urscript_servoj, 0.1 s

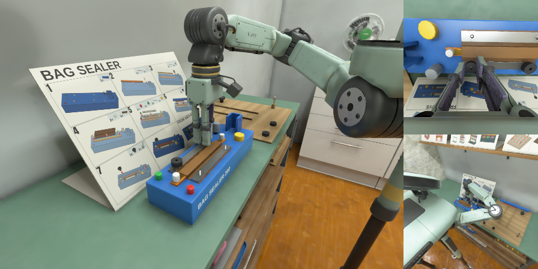R joints 59 100 -71 132 -70 96 -105, 554 53 87, -1 1 -100, -1 100 1, 22. Torso joints 607. Base. Camera 323 460 323, 46 -77 -45, -86 -51 0
servoj([1.0342, 1.7464, -1.2466, 2.3044, -1.2131, 1.6813, -1.8320])
rq_move(208)
set_torso([0.607])
set_base([0.000, 0.000, 0.0000])

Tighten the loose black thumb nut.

servoj([1.0351, 1.7492, -1.2475, 2.3046, -1.2126, 1.6781, -1.8143])
rq_move(255)
set_base([0.000, 0.000, -0.0002])
